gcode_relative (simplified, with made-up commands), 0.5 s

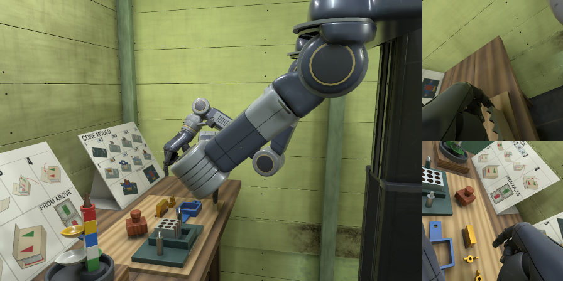R 505 -215 138, 0 0 -100, 69 72 0, 46, tips 15 5 125, 15 88 126, 6 43 74, -10 40 66, -21 39 59. L 371 -209 58, 0 0 -100, -22 97 0, 36, tips 15 -11 125, 15 -80 126, 6 -43 72, -10 -40 64, -21 -39 58. Base. Camera 166 764 427, 21 -96 -18, -98 -22 -1

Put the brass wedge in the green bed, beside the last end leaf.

T1 G91 G1 X21.7 Y63.0 Z-41.0 A0.1 B0.2 C30.7 S46.5
T2 G91 G1 X7.7 Y59.1 Z64.0 A0.0 B0.0 C-2.9 S20.0
T2 M100 (thumb) 0.7 -4.7 -0.5
T2 M100 (index) 0.9 4.8 -1.5
T2 M100 (middle) 0.0 -0.1 -4.5
T2 M100 (ring) 0.1 0.1 -4.3
T2 M100 (little) 0.5 -1.1 -2.3
